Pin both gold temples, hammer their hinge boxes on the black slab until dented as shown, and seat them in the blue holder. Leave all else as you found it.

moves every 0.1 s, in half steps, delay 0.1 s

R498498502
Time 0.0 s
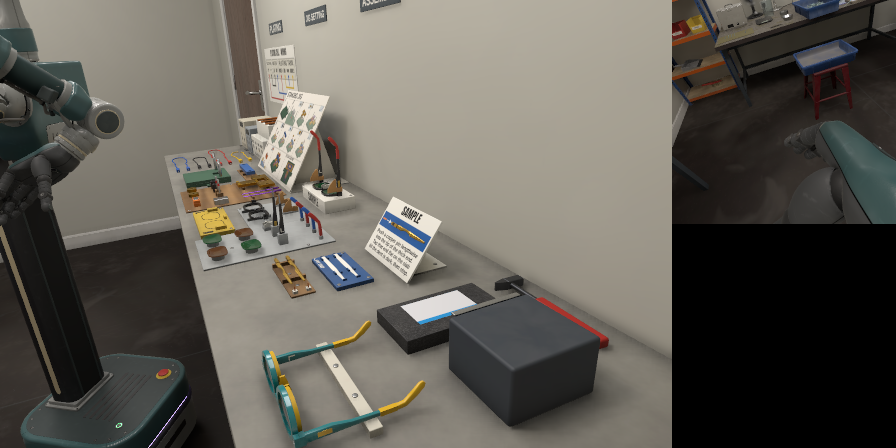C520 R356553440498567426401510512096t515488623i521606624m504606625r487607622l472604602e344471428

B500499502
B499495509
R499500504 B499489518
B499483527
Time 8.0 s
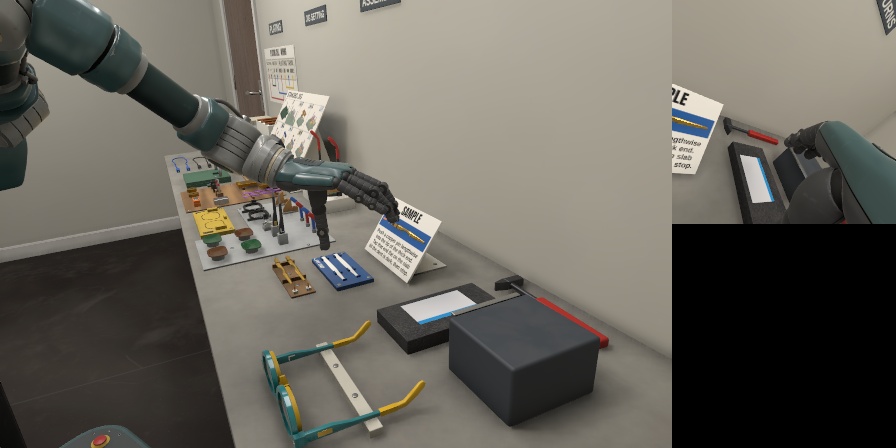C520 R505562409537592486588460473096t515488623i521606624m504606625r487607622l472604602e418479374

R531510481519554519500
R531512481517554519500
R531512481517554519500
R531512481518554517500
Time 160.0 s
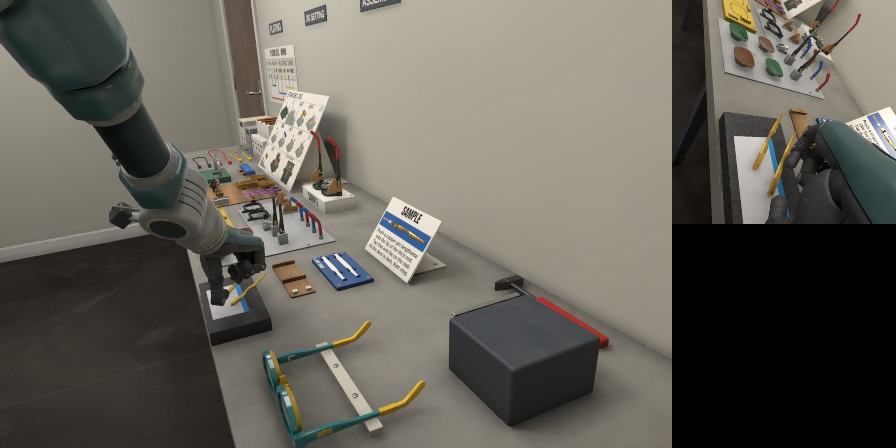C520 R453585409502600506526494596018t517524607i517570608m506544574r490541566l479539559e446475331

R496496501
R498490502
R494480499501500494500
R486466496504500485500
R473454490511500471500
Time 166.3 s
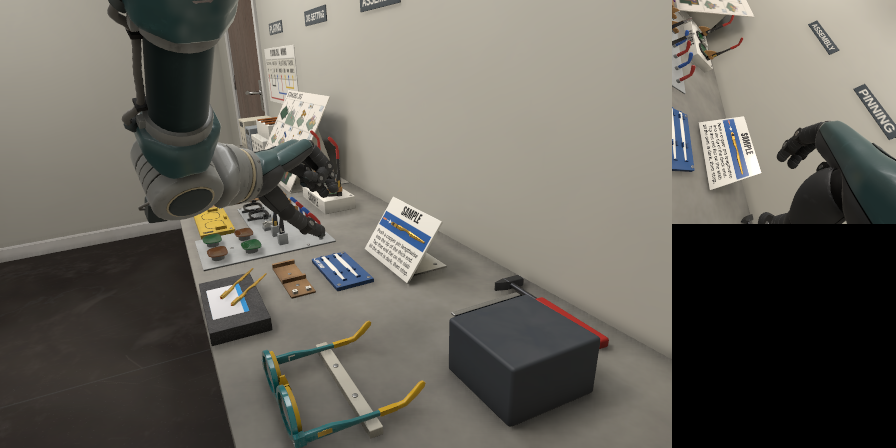C520 R497548396561574528524449582048t515515625i523578625m506578625r490541566l479539559e482461311

R610490485509534518500t500509500i500495500m500495500
R609494487509532518500t500502500i500496500m500495500
R610498485509532518500t500503500
R612500485512532516500t500502499
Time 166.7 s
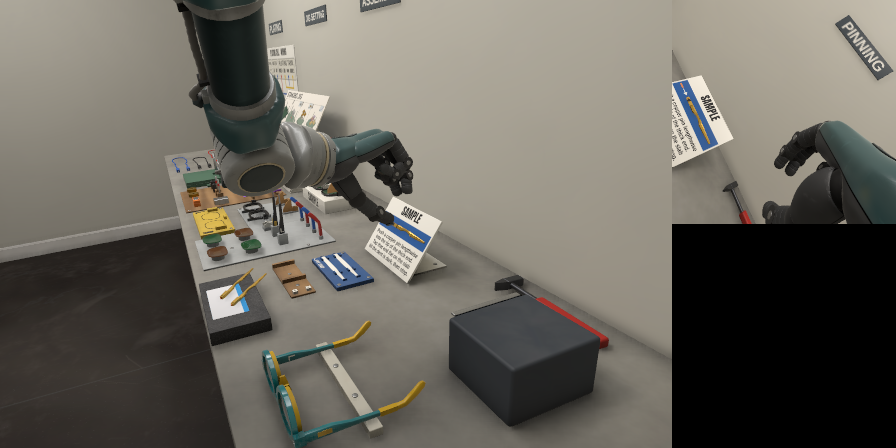C520 R521547392556580519549449570034t515521625i523571625m506570625r490541566l479539559e481459310

R610502485512532516500t500510498i500495499m500495498r500500498l500501498
R605506486506530523500t500502500i500499500m500499500r500500501l500501500
R597510487503528531500t500498501m500501501l500500501
R583510487500524536500i500502501m500503501
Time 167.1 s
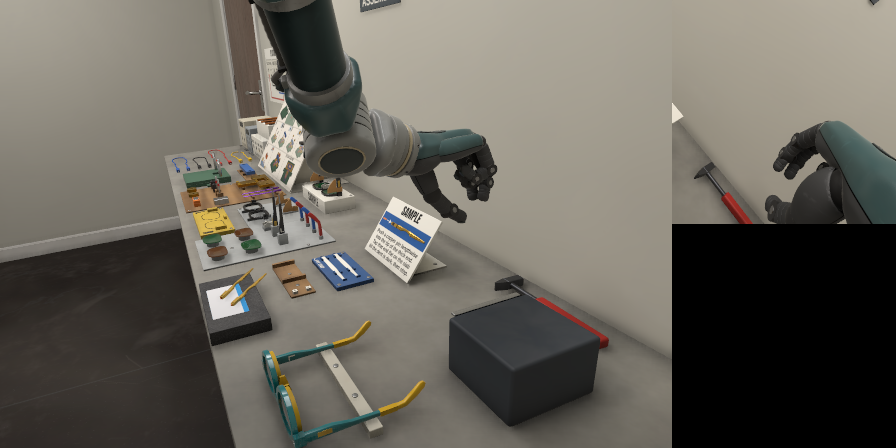C520 R543549389545588513572456554028t515526624i523569625m506568625r490541566l478539559e482461312

R571510489498522538500t500498500
R560508491498518538500
R552508494499516534500
R547508495499514530500
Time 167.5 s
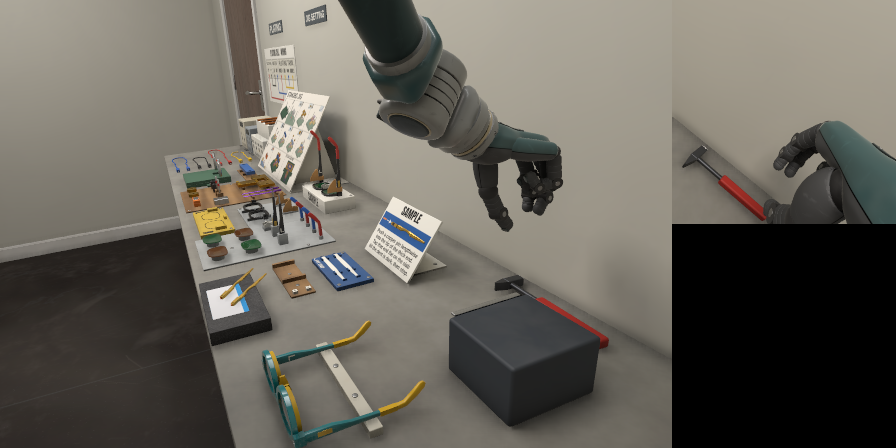C520 R557551387521597507587478543032t515524624i523570626m506570625r490541566l478539560e485463317

R546510493499514530500
R544510493499514530500e519512546
R539508494500512528500e524512554
R525502498499508518500
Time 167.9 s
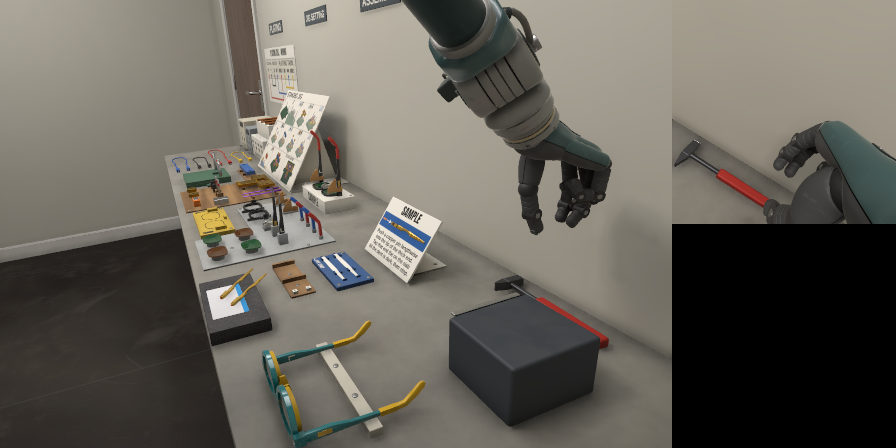C520 R566554386501600506594497534032t515524624i523570626m506570625r490541566l478539560e488465325

hold
hold
hold
hold
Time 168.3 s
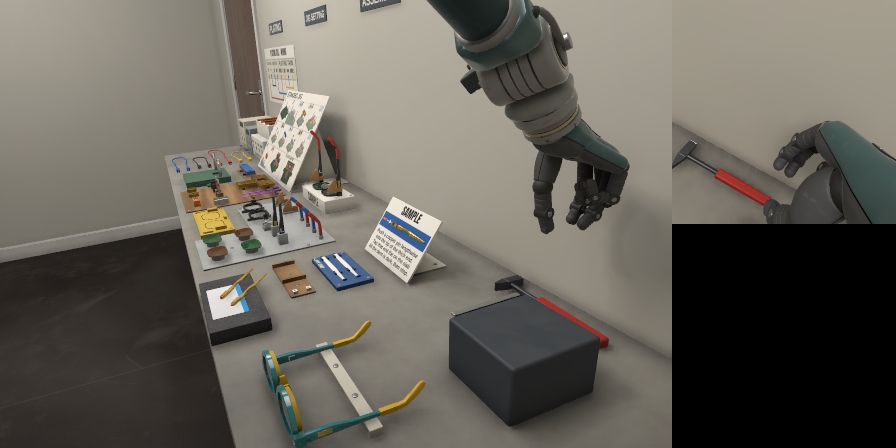C520 R567554385498600506594500533032t515524624i523570626m506570625r490541566l478539560e489466327

hold
hold
R494498501
hold
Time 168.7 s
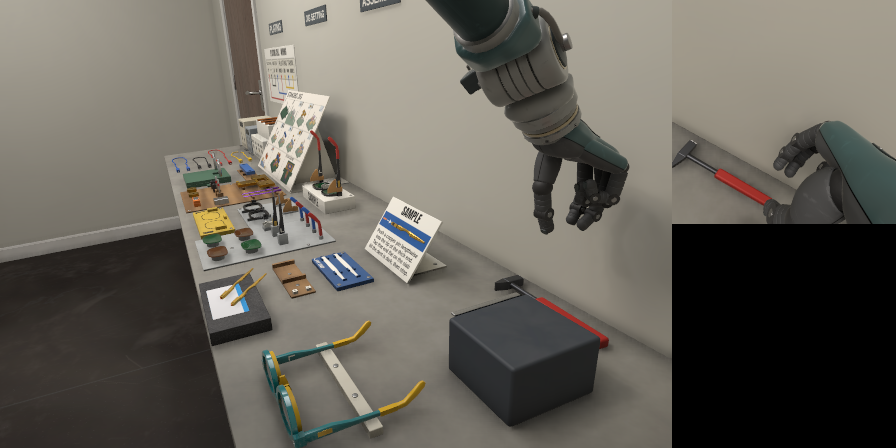C520 R567554386498600506594500533032t515524624i523570626m506570625r490541566l478539560e489466327

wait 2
R494500501
R494512501e501516504
R494530501e501534504
R496544499e503550507
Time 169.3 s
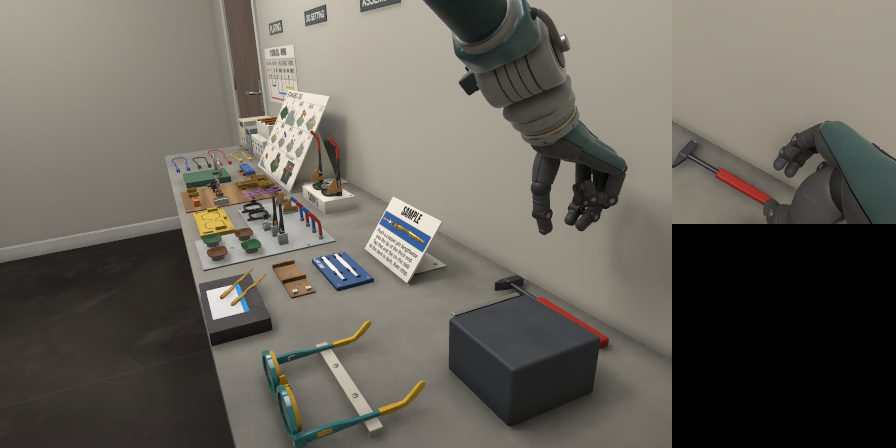C520 R567556386498600506594500533032t515524624i523570626m506570625r490541566l478539560e489469327

R498552500e503552509
R496552499e503552509
R494544501e501548504
R494538499e502546502
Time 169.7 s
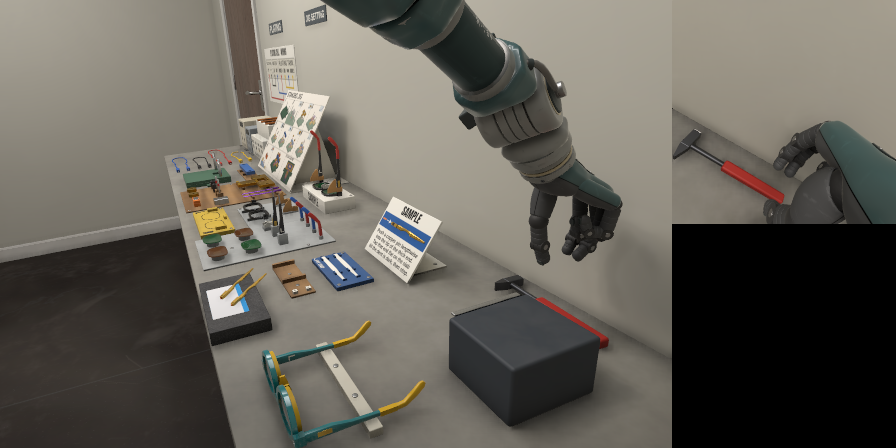C520 R567567386498600506594500533032t515524624i523570626m506570625r490541566l478539560e489479328

R496538499e502546502
R496532499e500544500
R496518499e500528500
hold
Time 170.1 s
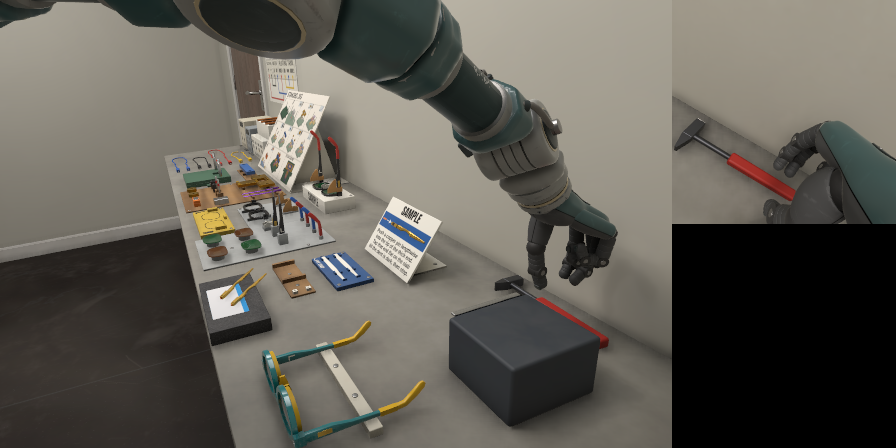C520 R567575386498600506594500533032t515524624i523570626m506570625r490541566l478539560e489487327

hold
hold
hold
R498510512501500496500t500501500i500499500m500499500
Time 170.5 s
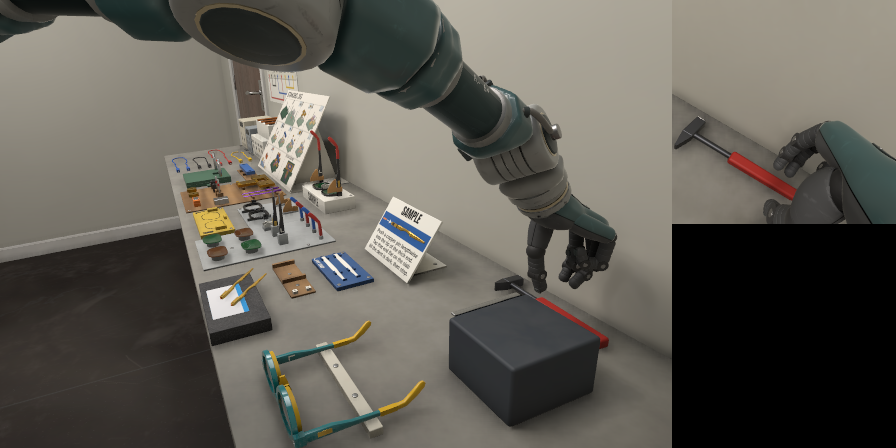C520 R567575386498600506594500533032t515524624i523570626m506570625r490541566l478539560e489487327

R502524525503500492500t500502500i500498500m500498500
R506538537504500488500t500505499i500497499m500498499r500500499l500500499
R508546542504502485500t500501500i500498500m500498500l501500500
R504544539t500502500i500498500m500498500
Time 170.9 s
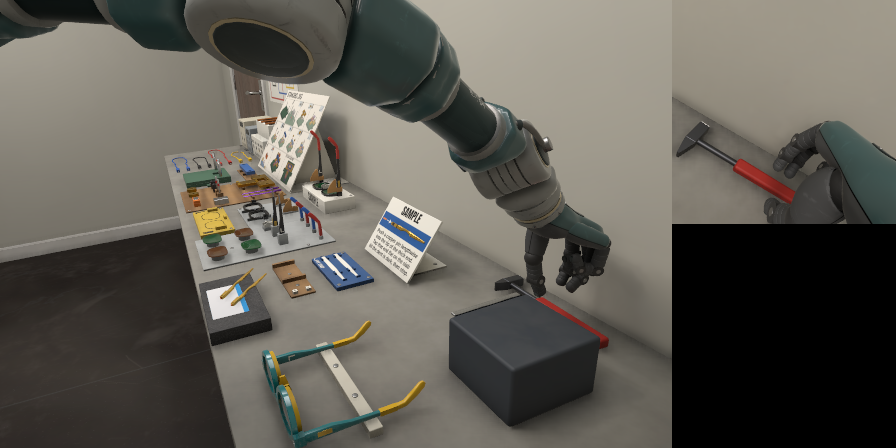C520 R569581392504600508594494533026t515527624i523567625m506568625r490541566l478539559e491491334

R501538531t500507499i500495499m500496499r500500498l500500498
R501528518500500502500t500501500i500499500m500499500r499500500l499500500
R498522510497500506500i500502500l500500501
R499516504t500496501r500500501
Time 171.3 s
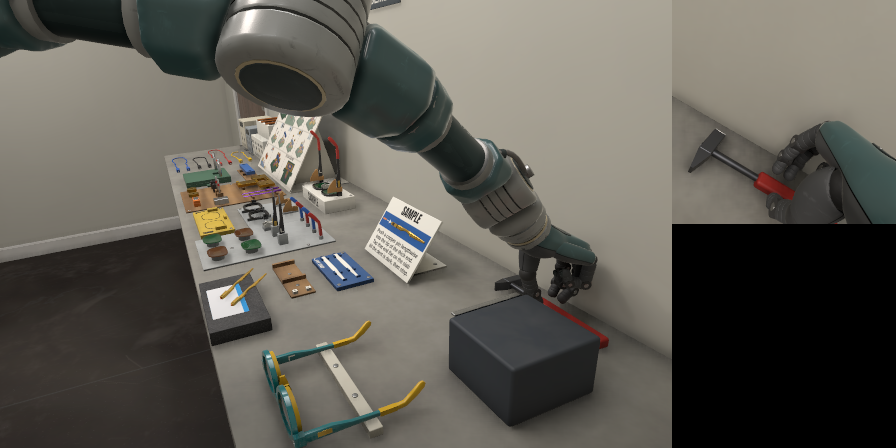C520 R570589397505600508594492532021t515530624i523565625m506566625r490540565l478539559e491496342

R496512501500500502500
R496510499500500502500m501502500
R496508501
Rm501503501
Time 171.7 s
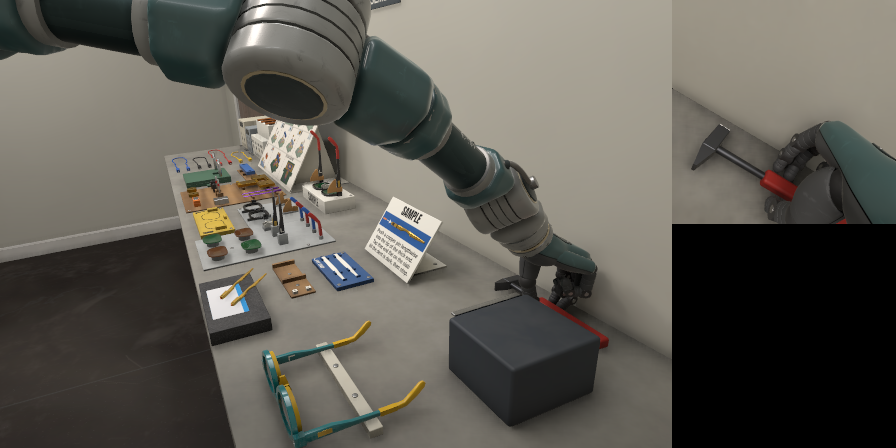C520 R571591398504600508594494532024t516527624i523567625m506565625r490541566l479539560e491498344

Rt499500500m500504501
Rm500504501
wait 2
R496502501m500504500
hold
R496500501m500505500
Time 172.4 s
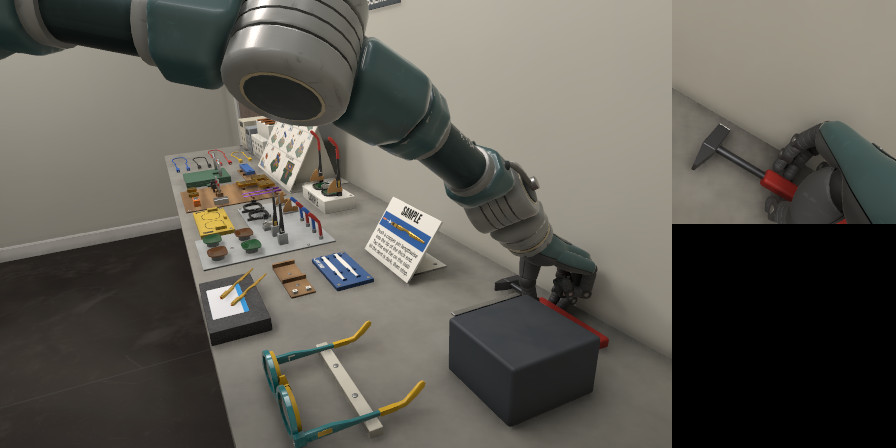C520 R571591398503600508595494532024t515527624i523567625m506565625r490541566l479539560e491498344

Rm501505501
Rm501506501
Rt499499501
Rt500501501i500498500m500500501
Rt500504500i500496500m500496500
Rt500505500i500496500m500495500
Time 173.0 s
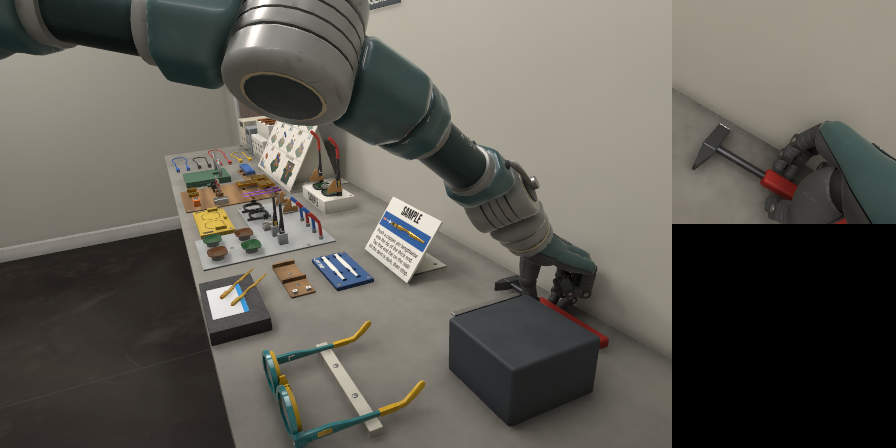C520 R571591398503600508595495532023t515527625i523565625m506565625r490541566l479539560e491498344

Rt500507500i500496500m500495500
Ri500496500m500495500
Rt500507499i500496500m500501500
R496502499500500500500t500503499i500495500
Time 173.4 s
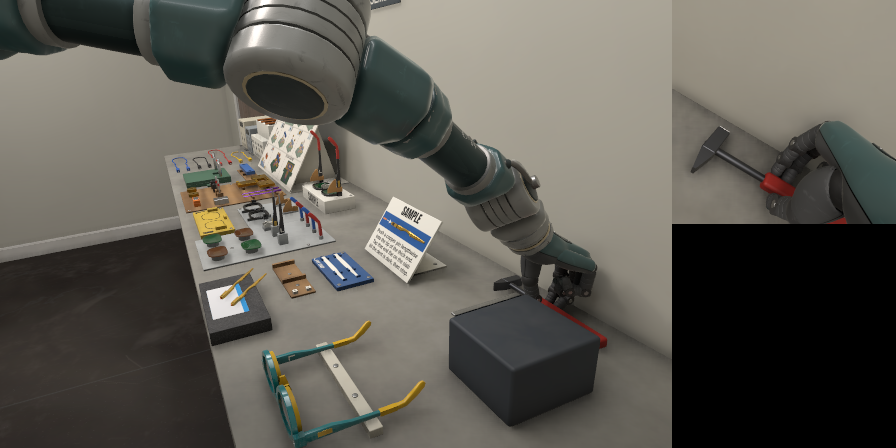C520 R571591398503600507594495533015t515531625i523561625m506561626r490541566l479539560e492498344

Rt501508498i500499500m500496499
Rt502517495i499494498m500491497r500500498l500500498
Rt503526491i498491496m499488495r500500497
Rt503527489i498489495m499488494l501500497
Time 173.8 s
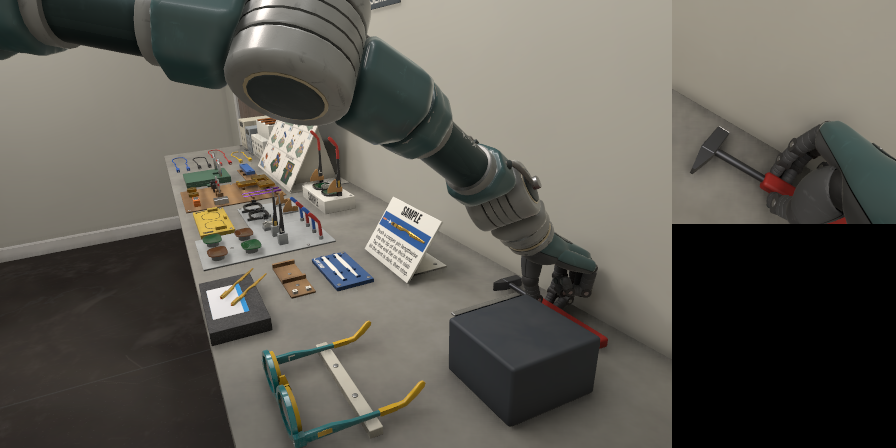C520 R571591398503600507594495532012t515533625i523560625m506560625r490541564l479539558e492498344

Rt503527490r500500497
Rt503526490r500500497l501501497
Ri498488496r500500497
Rr500500497l500500498
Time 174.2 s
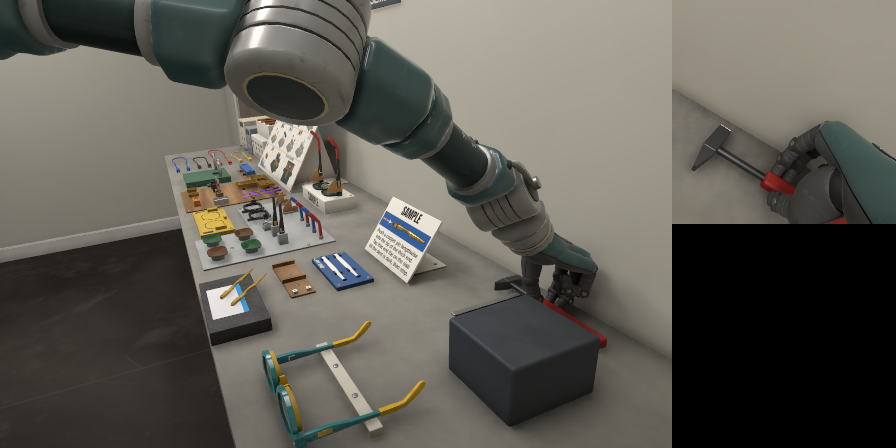C520 R571591398503600507594495532012t515533625i523560625m506560625r490540560l479540555e492498344

Rm499488495l500500498
R494496497r500501497l500500498
R492490497
R488474496t502525490l500501498
R483458495500500500500
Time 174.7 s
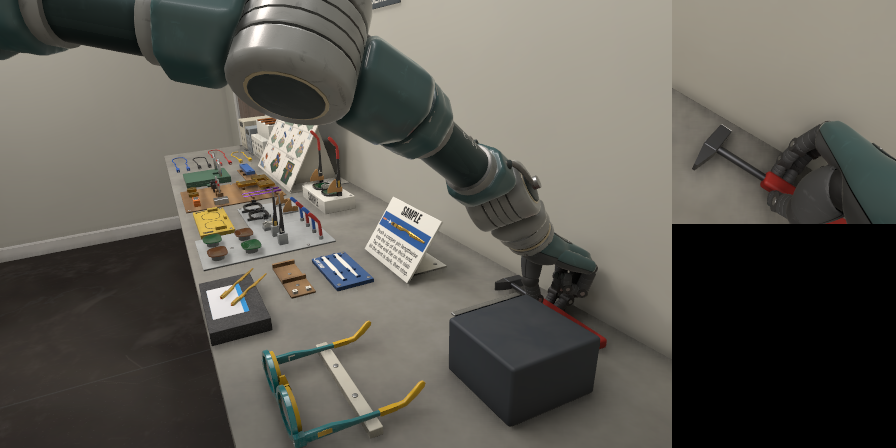C520 R571590398503600507594495533012t515533625i523560625m506560625r491541557l479540552e491496342

R475440494500500502500r499501499
R468428495497500504500
R466420495497500506500
R469424493
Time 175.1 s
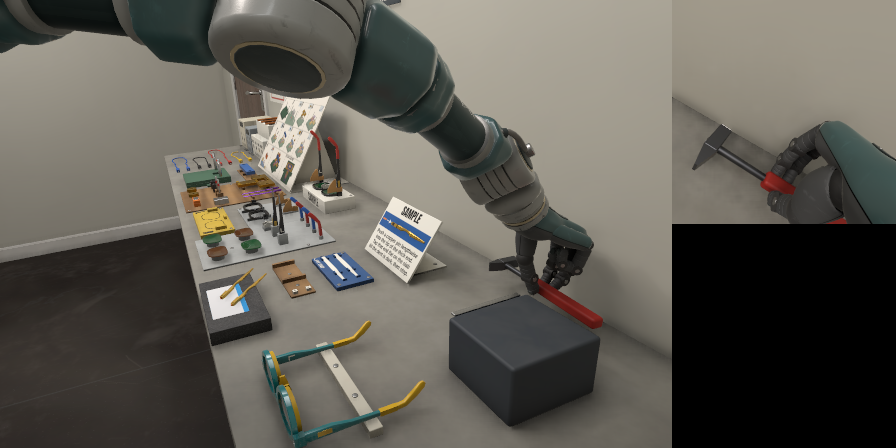C520 R566578397501600506595497532012t515534625i523560625m506560626r490542556l478541551e490489332

R473436494499500504500
R478452497499498504500
R486472498
hold
